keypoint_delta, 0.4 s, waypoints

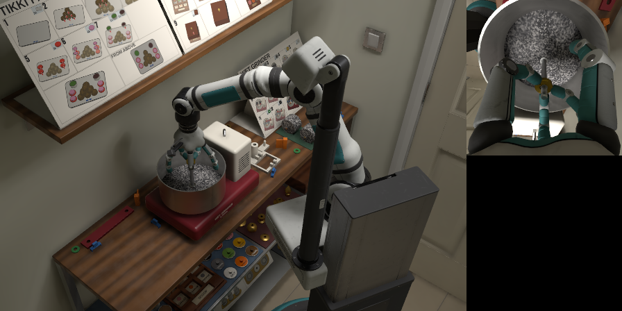R -139 1214 1289, 0 100 0, -11 0 99, 23, tips 0 -20 132, 70 -23 149, 12 15 132, -11 15 132, -81 -26 148. Base. Camera 2286, 0 68 74, 100 0 0

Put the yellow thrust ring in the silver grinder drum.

R500509500499501514502501485t500508494i500500500m495493495r506493494l500500500 B500500500
